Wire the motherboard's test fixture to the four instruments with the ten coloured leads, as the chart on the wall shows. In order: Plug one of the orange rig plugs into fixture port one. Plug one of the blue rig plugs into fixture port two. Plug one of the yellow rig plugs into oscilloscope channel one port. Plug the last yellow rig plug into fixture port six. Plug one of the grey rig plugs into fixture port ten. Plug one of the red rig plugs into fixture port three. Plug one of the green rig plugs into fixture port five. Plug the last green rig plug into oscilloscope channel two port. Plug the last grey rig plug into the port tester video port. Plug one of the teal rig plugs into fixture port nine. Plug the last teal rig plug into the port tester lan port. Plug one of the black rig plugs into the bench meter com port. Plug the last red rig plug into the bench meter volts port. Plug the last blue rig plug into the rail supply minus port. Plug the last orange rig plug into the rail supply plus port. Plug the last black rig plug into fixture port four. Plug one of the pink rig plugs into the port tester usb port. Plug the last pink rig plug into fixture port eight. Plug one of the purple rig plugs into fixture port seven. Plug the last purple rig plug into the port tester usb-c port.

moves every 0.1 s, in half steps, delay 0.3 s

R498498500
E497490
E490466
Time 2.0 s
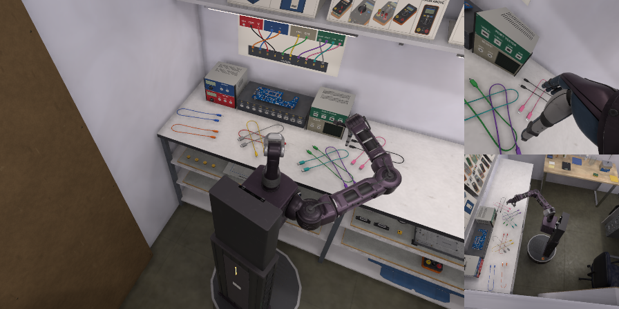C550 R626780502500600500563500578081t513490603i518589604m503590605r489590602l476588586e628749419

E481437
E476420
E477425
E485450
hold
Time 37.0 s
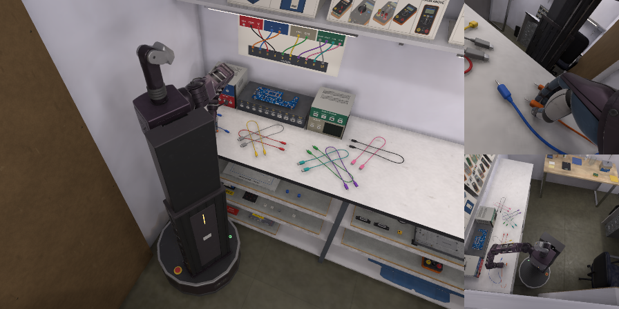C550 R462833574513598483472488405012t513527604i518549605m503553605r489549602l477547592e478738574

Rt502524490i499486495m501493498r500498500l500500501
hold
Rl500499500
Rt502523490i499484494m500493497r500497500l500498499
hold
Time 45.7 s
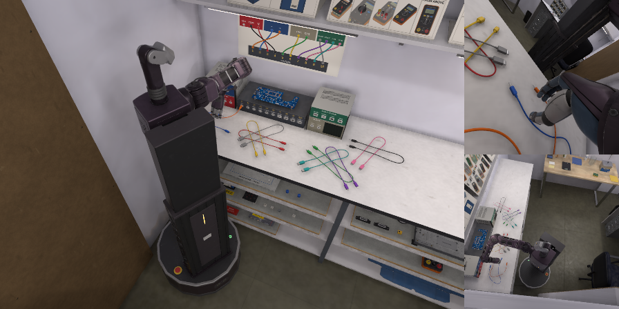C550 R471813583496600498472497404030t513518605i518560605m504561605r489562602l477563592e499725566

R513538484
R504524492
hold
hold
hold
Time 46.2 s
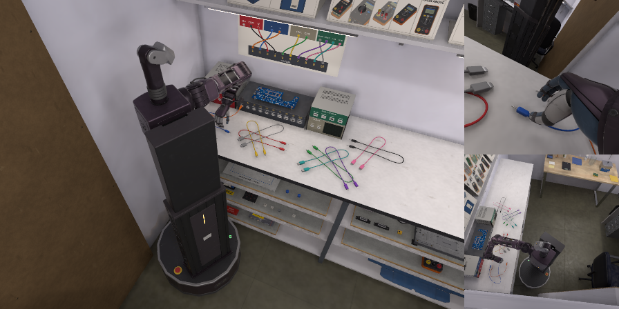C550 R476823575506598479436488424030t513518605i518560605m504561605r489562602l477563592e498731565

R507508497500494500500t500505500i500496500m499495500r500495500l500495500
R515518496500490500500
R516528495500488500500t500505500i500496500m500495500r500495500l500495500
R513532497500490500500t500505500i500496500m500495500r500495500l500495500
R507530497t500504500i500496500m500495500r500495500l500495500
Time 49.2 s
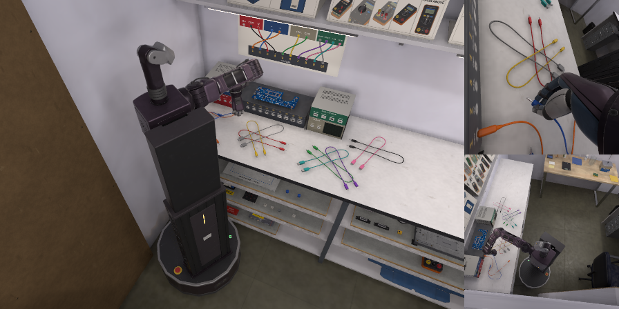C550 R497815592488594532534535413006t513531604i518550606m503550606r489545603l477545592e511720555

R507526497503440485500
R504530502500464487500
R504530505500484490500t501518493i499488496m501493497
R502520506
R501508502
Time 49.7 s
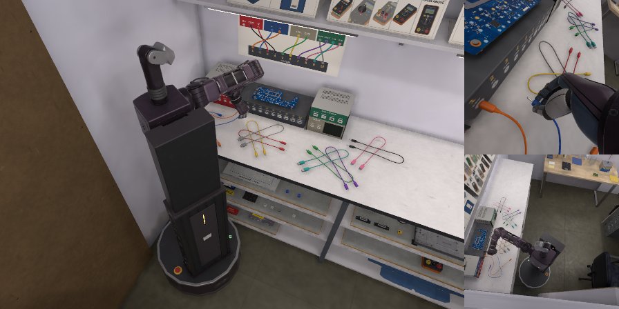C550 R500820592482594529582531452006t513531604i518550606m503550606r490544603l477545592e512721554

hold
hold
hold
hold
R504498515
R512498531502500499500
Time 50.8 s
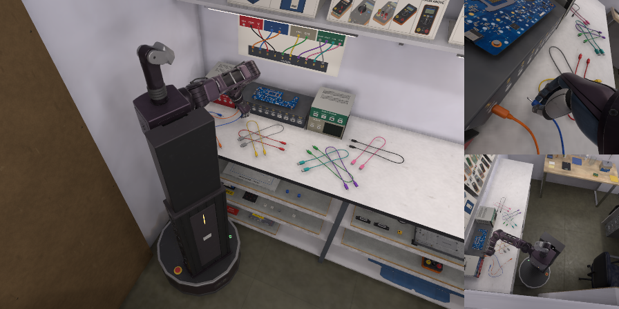C550 R504823600484595529585528455007t514531604i517550606m503549606r490544602l477545592e508724558

R507498515t501518493i500488496
R505498509m500493497
R502498506
R504500505
R505500503
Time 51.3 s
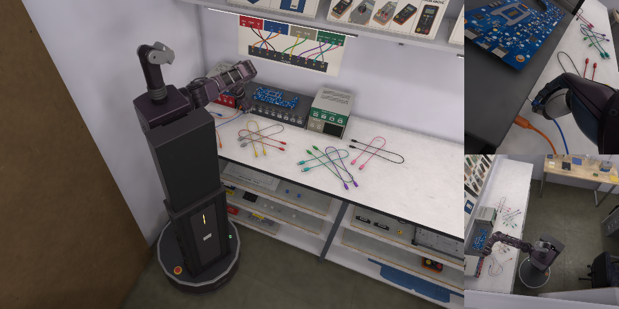C550 R507823607485594529585528455007t514531605i518550606m504549606r490544602l476544592e504725561

hold
Rt501522491i499487495m501492497r500498500
R501498502t502524489i499485494m501492496
Rt502526488i499484494m500491496
Rm500491496
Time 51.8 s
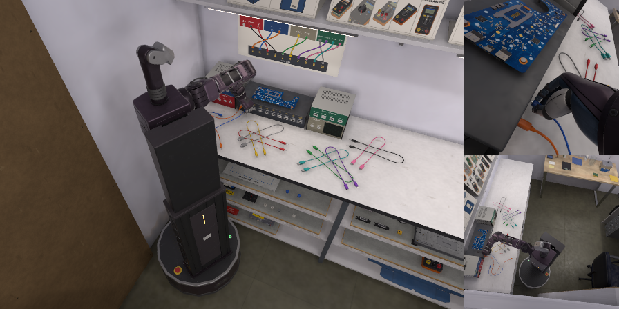C550 R508823608485594529585528455007t514530605i518550606m503549606r490544602l476544592e504726562

Rt503530485i498482492m500490495
R504498505t504534482i498480491m501489495
R505498509t504535480i499479490m501488494
R506498511
R508500514r500498499
R508500517
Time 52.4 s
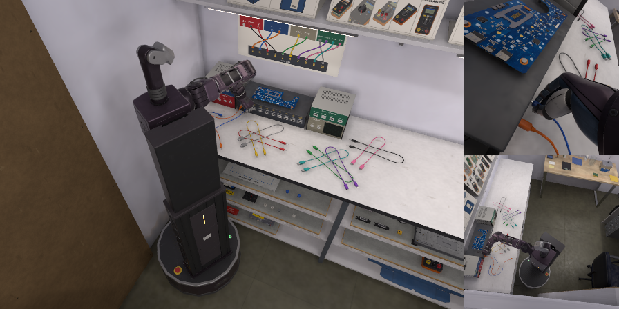C550 R508823608485594529585528455006t513531605i515549606m503549606r489543603l476544592e503726562

R508498517
R507498518
R507500518
hold
Rr502493497l500499500
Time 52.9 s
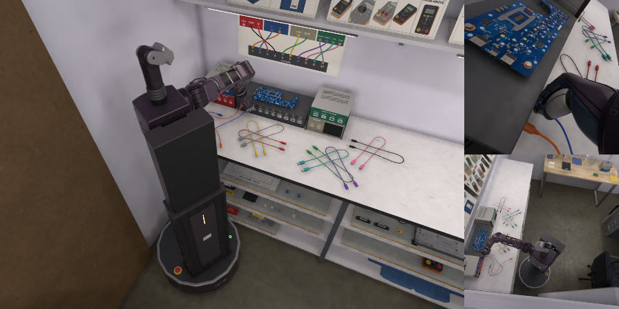C550 R509823610485595529585527455006t511531604i516550606m502549606r489544603l476544592e502727563

hold
hold
hold
hold
hold
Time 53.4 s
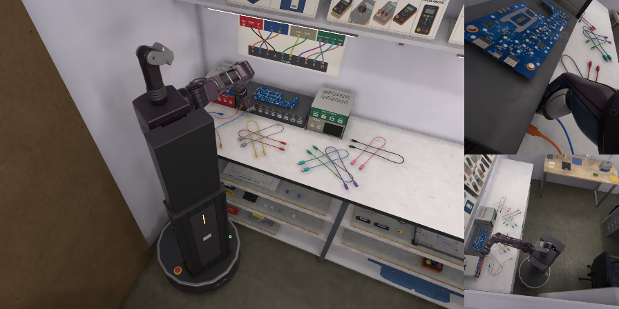C550 R510823611485595529585527455006t510531604i516549606m502550606r489545603l476543592e502727563

hold
hold
hold
hold
hold
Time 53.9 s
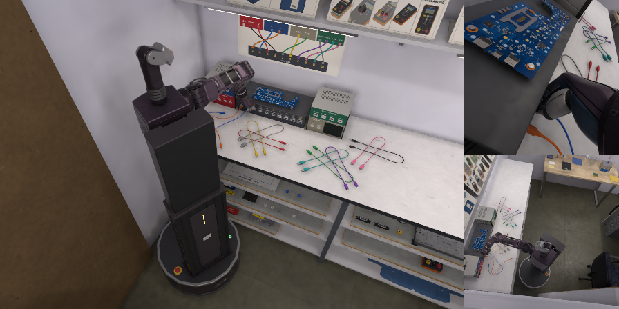C550 R510823611485595529585527455006t510531604i516549606m502550606r489545603l476543592e502727563

hold
hold
hold
hold
hold
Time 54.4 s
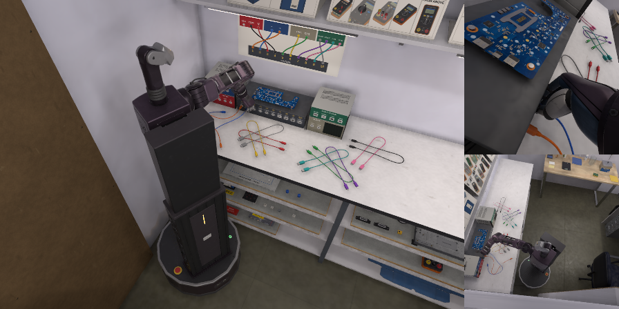C550 R510823611485595529585527455006t510531604i516549606m502550606r489545603l476543592e502727563

hold
hold
Re502508499
hold
Re507514492
Re508516488
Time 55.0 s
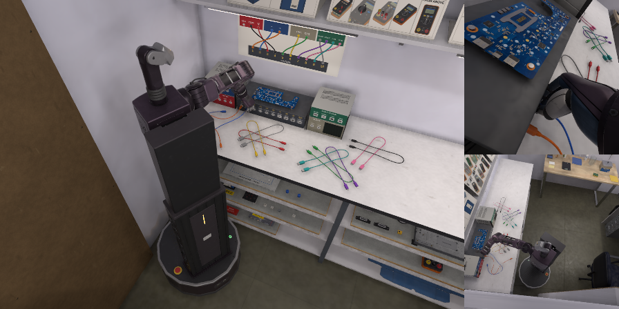C550 R510823611485595529585527455006t510531604i516549606m502550606r489545603l476543592e502727563

hold
Re507514489
R501498507t506533482i501480491m502488494r501494497l500501500
R498498501t504519491i501489495m501496497r500502499l499506501
R496498495t503498499i501504499m500506499r500508500l499514501
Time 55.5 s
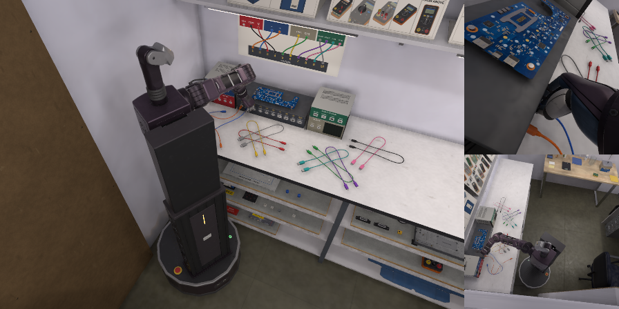C550 R510823611485595529585527455006t510531604i516549606m502550606r489545603l476543592e503730561

R497496493t502487500i501511499m500508499r500513500l500516500
R495496491t502485501i501511500m501510500r500511500
R494492489i501508500r501509499l501506499
R496488488t500495500m500503500r501505499l501504499
R497480487i501500500
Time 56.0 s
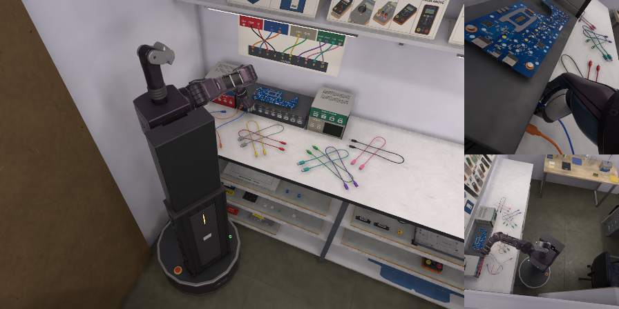C550 R509823610485594529585528455018t513525604i517556605m503556605r489554603l476557593e505730559

R496472483500500503500t500501500i500499500
R489466473500502510500l500501500
R480464465504506520500
R471466461509520531500
R468470464515536537500
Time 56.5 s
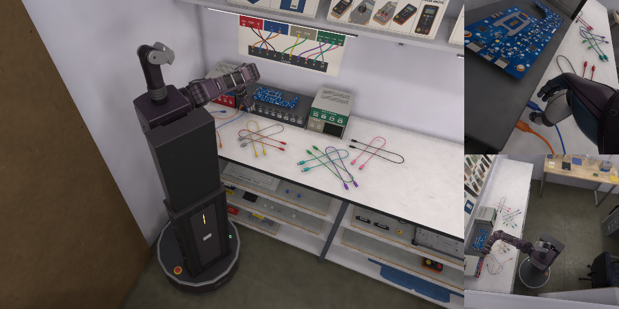C550 R509819607484594530585529455031t513517604i518561605m503561605r490561602l477562591e508727558

R469476471520556543500
R471484480519572546500
R472490484518580547500
R473492489514582546500
R472494491511584545500
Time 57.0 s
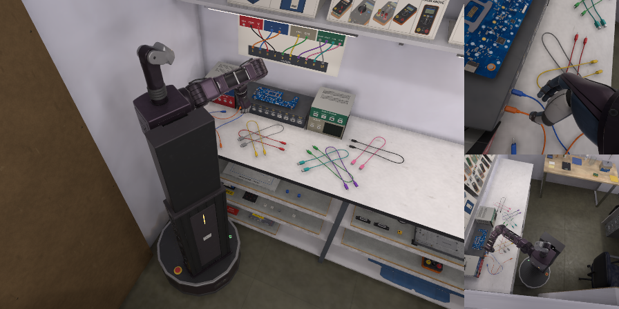C550 R501812600470583547557556440030t513518605i517561605m503561605r490561602l477563591e515716550

R471496495508582545500
R472496497505582545500
R472498500503582542500
R472498500500584541500
R470498501498584542500
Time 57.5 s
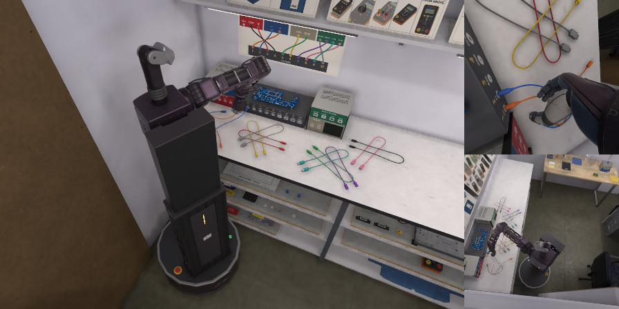C550 R495810599485567573484571432030t513518605i517561605m503561605r490561602l477563591e518711546

R471498503495582542500
R471500505494582543500
R469500507494582543500
R471500508493582542500
R473500509493584542500
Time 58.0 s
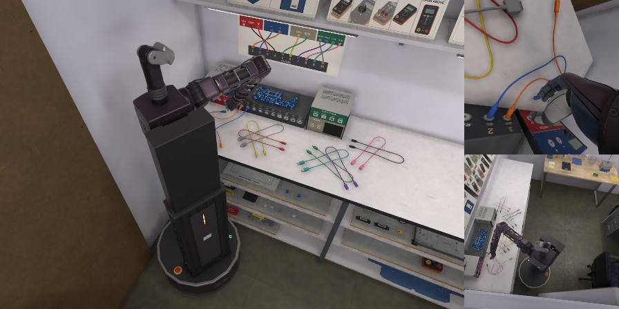C550 R491810600515567573422553467030t513518605i517561605m503561605r490561602l477563591e518710546

R473500511493584542500
R475500510491584543500
R476502512493582542500
R479504512491582540500
R479506512493584539500
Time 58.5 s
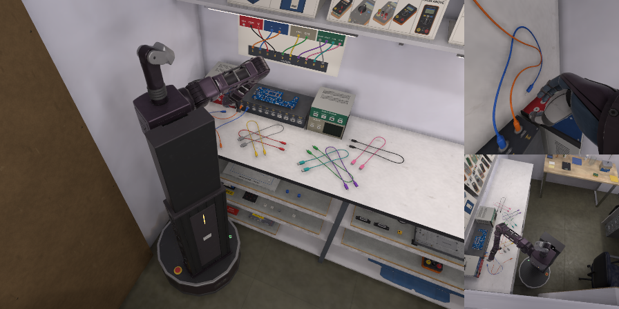C550 R486811601533580550407520530030t513518605i517561605m503561605r490561602l477563591e517713548

R480506514493586539500
R480508514493586536500
R482512512495586535500
R482514512497586531500
R480520511499588527500
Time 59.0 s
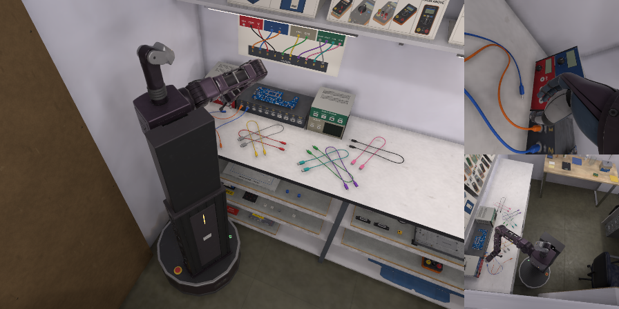C550 R481812604528594521448497585030t513518605i517561605m503561605r490561602l477563591e515718550

R480522511499586521500
R483526508503576513500
R487530506501558504500
R490536503500530497500e472552510
R491534502499508493500e480542504
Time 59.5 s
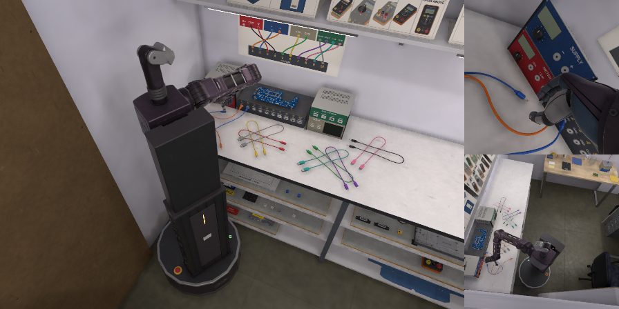C550 R477817606513599504520494598030t513518605i517561605m503561605r490561602l477563591e509727556

Re488522502
R497504500500498497500
hold
hold
R503494507500488500500
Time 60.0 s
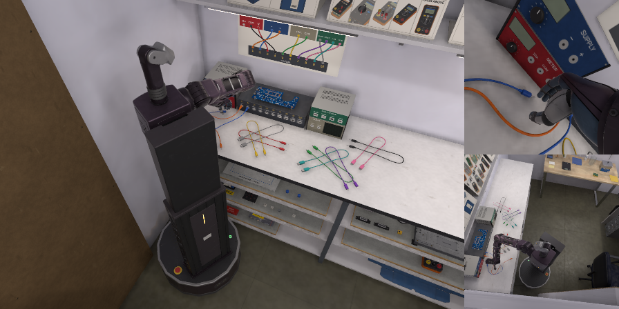C550 R475824607515599501538493592030t513518605i517561605m503561605r490561602l477563591e503737559

R508488517500476500500
R517490527500464500500
R519496531500456500500
R518504529500460500500
R511510520500472500500
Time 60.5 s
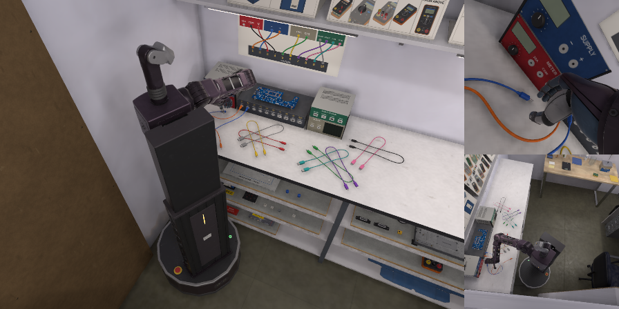C550 R476823609515599503529493596030t513518605i517561605m503561605r490561602l477563591e504735558

R505508509500486500500
hold
hold
hold
R487508500502500499500t500505500i500496500m500495500r500496500l500494500
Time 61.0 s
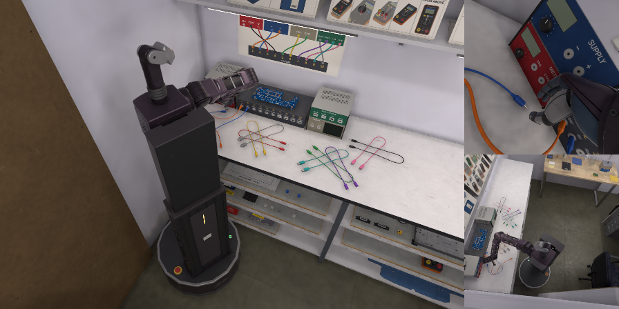C550 R479824614514599506504494600030t513518605i517561605m503561605r490561602l477563591e506733557

R474518500502498499500
R467530501t500505500i500496500m500495500r500496500
R472534500500498500500t499505500i500496500m500495500r500496500l500495500
R482532499500498500500i500496500m500495500r500496500l500495500
R489524499t500505500i500496500m500495500r500496500l500495500
R496514498t500505500i500496500m500495500r500496500l500495500
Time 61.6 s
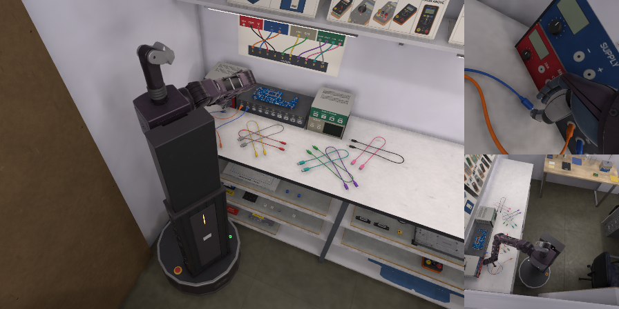C550 R475828615514599507503493600020t513523605i517556605m503556605r490557602l477557592e504736558

R499506498t500505500i500496500m500495500r500496500l500495500
R500504500t500505500i500495500m500497500r500496500l500495500
Rt500502499i500499500m500499499r500493500
Rt501512496i500496498m500497498
Rt502521491i500491496m501494497
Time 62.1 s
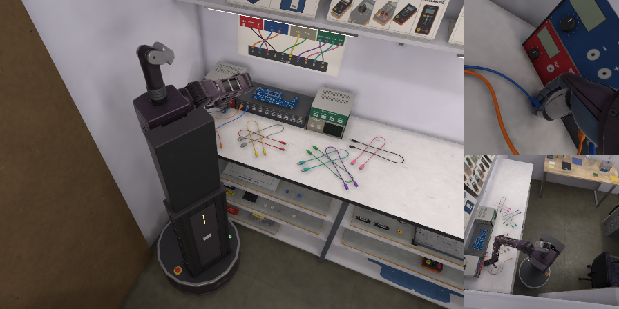C550 R473832615514599507502493600010t512528605i517551605m503549606r490551602l476549592e501741559

Rt504527488i499488495m501493497
Rt503525489m501492497
hold
Rm500492496
hold
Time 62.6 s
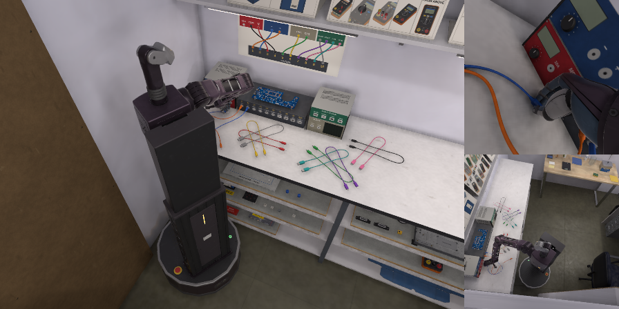C550 R473833615514599507502493600007t512530604i517550605m504549605r490544602l476546592e501741559

R496492495500498503500
R492474486499494506500
R482454478498482507500
R471442470498464507500
R459446469498442507500
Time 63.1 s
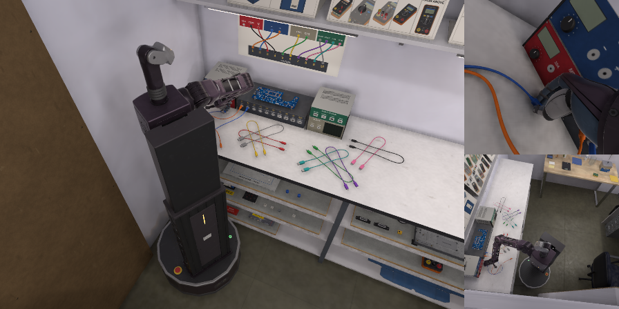C550 R473832614513599507502493600007t512531604i517550605m503550605r490544602l477546592e501741559

R454458468498424507500
R451472471500412503500
R452482472501408502500
R451490475504406502500
R451494478507406502500
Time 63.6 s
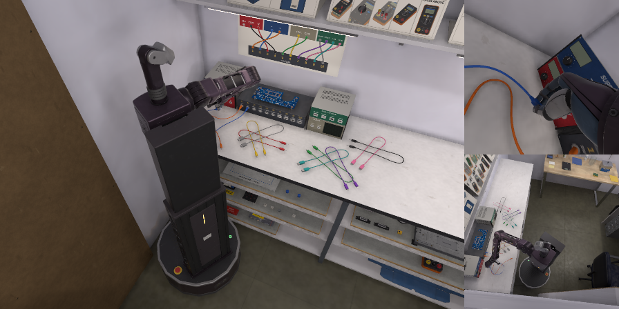C550 R464821608505600509460494592006t512531604i517551605m503550605r490544602l476546592e508730556

R452500479510406502500
R454504481510406502500t503522490i500487495m501491496
R457510481510408500500
R456514484510408500500
R456520484507408499500
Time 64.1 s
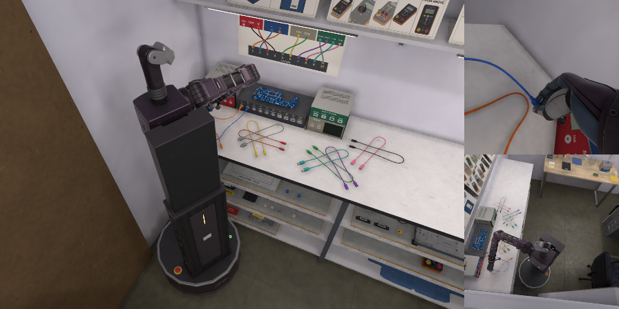C550 R454819603496599514410490543006t512531604i517551605m503550605r490544602l476546592e508728557

R456524484504408499500
R460530486503416497500
R466536489499426496500
R474540490497448493500
R484540493497474493500
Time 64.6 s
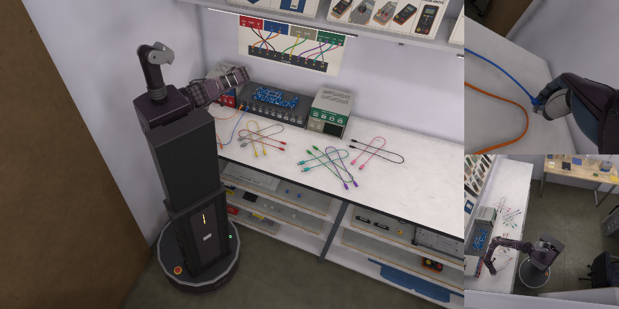C550 R443823599484598513407490466006t513531604i517551605m504549605r490544602l476546592e496735565

R491532495499492493500
hold
hold
R500500497
hold
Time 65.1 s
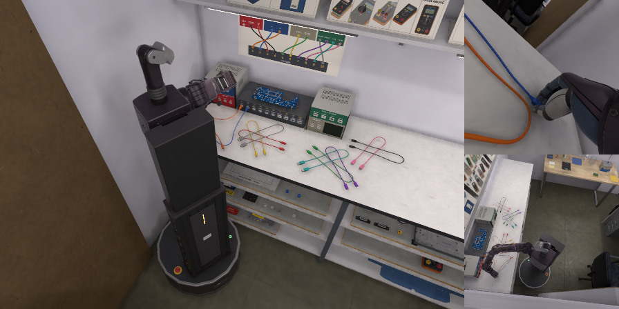C550 R437833597485599506426493433006t513531604i517550605m504549605r490544602l476546592e481745570

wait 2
Rt501511496i500493498m500495498
Rt501500500i500499500m500499500
Rt500498500i500502500m500502500r500502500l500502500
Rt500496500i500504500m500504500r500505500l500505500
Rt500489500i500511500m500509500r500512500l500512500
Rt500486500i500512500m500510500r500515500l500514500
Rt500485500i501505500m500507500l500510500
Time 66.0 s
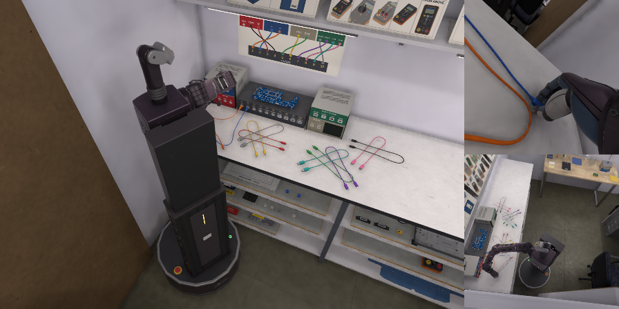C550 R437833597486599506426493433010t513529604i517552605m504551606r490545602l477547592e481745570

Rt500488500l500506500
Rt501491501
hold
hold
Rt501496501
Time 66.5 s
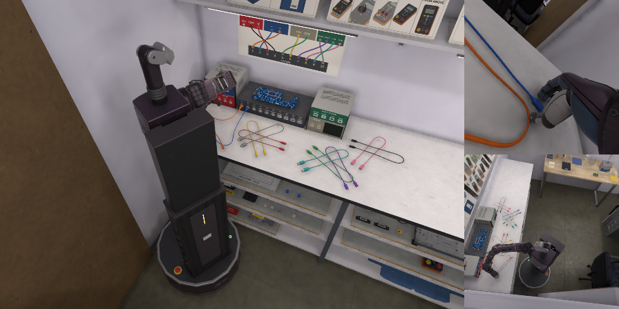C550 R437833597486599506426493433032t512516603i517561605m504561606r490561602l476562592e481745570

Rt501497501
hold
R500500500t501498501
R500496500
R499482498t501498500
R499464498t501500500
R499446498t500503500
R499434498t499504500
R497432497
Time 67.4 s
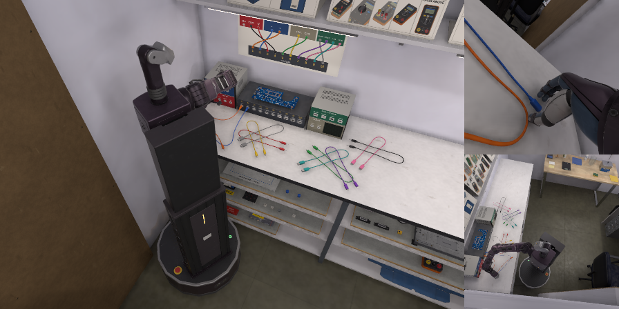C550 R438831597486599506426493433034t513514605i518561605m504561606r490561602l476563592e482744570

R497438497
R499456498
R499476498
hold
hold
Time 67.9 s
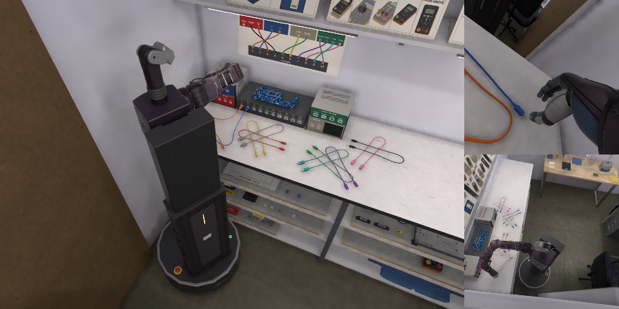C550 R437816597486599506426494433031t512518605i518561605m504561606r490561602l476563592e489734570

hold
R507490489499502498500t500497500i500503500m500503500r500503500l501503500
R518480481496504498500
R532476469495506497500i500502500
R540480460491508495500l500501500
R535486464491508495500
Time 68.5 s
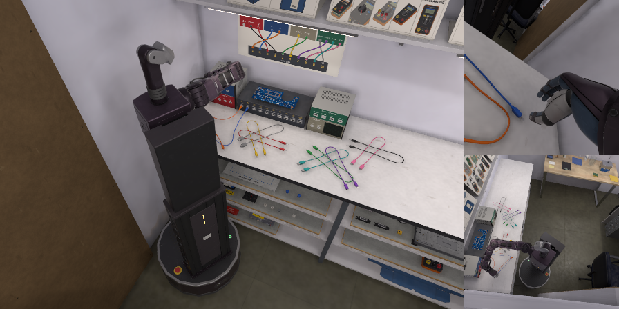C550 R438813596486599505425493434033t512517605i518562605m504562606r490562602l477564592e491732570

R527490473492508496500
R513494484
hold
hold
hold
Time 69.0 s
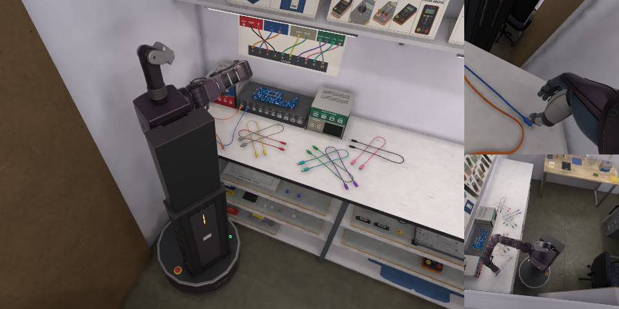C550 R446809589490599500421492439036t512515605i518564605m504564606r490564602l477566592e500727565

B497498496
B488491485
B475482470
B463475456
B456471447
B453469444
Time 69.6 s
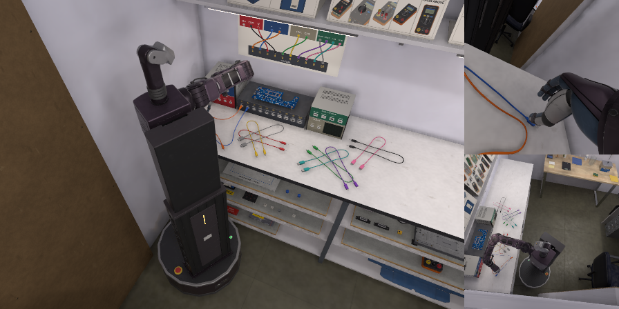C550 R450809588490600500420492441036t512515605i518564605m504564606r490564602l477566592e504727562

B455470447
B462474454
B473482467
B487491483
hold
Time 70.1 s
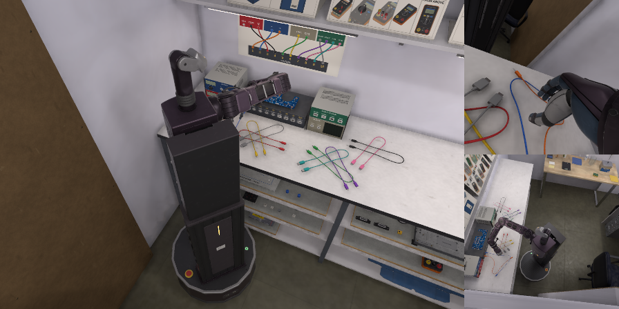C550 R493809572489599502411491455036t512515605i518564605m504564606r490564602l477566592e544727535

hold
hold
R504500498
hold
hold
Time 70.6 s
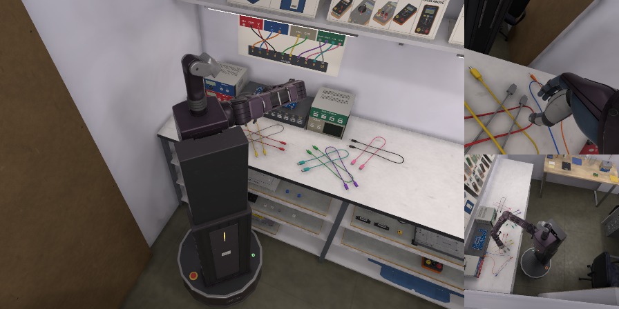C550 R510809562490599502408492462036t512515605i518564605m504564606r490564602l477566592e556727525

hold
R507496483498502499500t500502500i500498500m500497500r500498500l500498500
R520492465494506498500t501506499i500497500m500498500
R539496442487512498500t500502500i500499500m500499500r500498500l500498500
R550506425482516497500i500499500m500499500
